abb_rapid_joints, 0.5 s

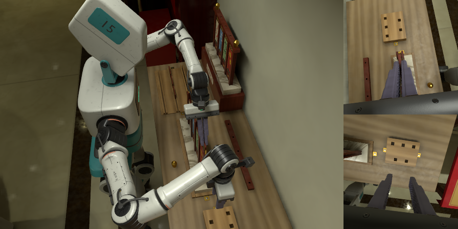R joints 128 75 -107 96 -78 109 18, 402 -450 1096, 0 0 -100, 6 -100 0, 40. L joints 114 -1 -98 84 -64 59 -4, 396 -194 1070, 3 -44 -90, -100 -6 0, 5. Torso joints 375. Base. Camera 261 -856 2029, 1 65 -76, 99 -9 -6
T_ROB_R: MoveAbsJ [127.6,75.1,-106.6,96.0,-78.1,108.5,18.0], vmax, fine, tool0;
T_ROB_R: g_MoveTo 39.7;
T_ROB_L: MoveAbsJ [113.9,-1.4,-97.9,84.5,-63.7,58.7,-3.9], vmax, fine, tool0;
T_ROB_L: g_MoveTo 4.8;
Set_torso [375.2];
Set_base [0.0,0.0,0.0];

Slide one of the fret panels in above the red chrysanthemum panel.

T_ROB_L: MoveAbsJ [113.3,-1.4,-98.5,84.9,-64.4,57.8,-3.6], vmax, fine, tool0;
T_ROB_L: g_MoveTo 0.0;
Set_base [-0.1,0.0,0.0];
